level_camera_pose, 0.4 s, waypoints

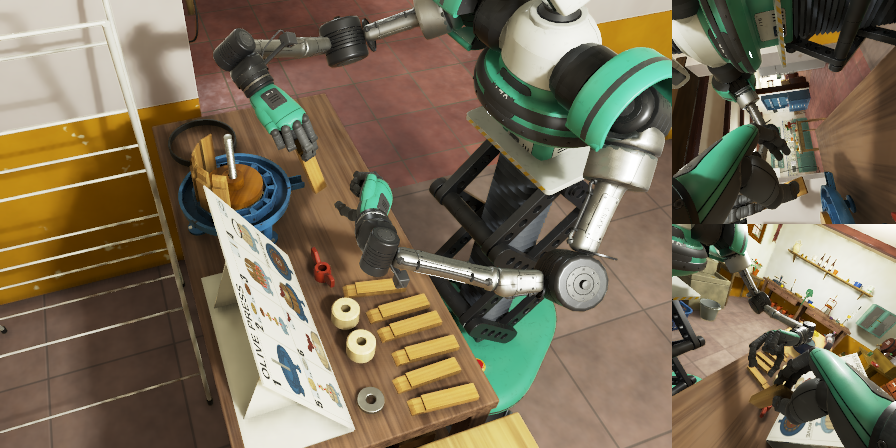R -42 778 893, 30 95 -11, 55 -27 -79, 10, tips 15 34 124, 24 58 126, 6 59 126, -10 43 56, -22 42 51. L 47 844 839, -59 46 66, -64 24 -73, 38, tips 15 -20 125, 23 -74 126, 6 -74 125, -10 -40 66, -22 -39 60. Base. Camera 1018, 2 74 67, 100 -2 0
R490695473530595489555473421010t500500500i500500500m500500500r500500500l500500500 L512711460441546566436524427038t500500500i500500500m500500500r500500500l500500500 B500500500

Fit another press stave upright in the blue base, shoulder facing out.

R468699469506600497539495408000t501510497i499494498m500497498l501499501 L519722451450576542464526410039r500500499
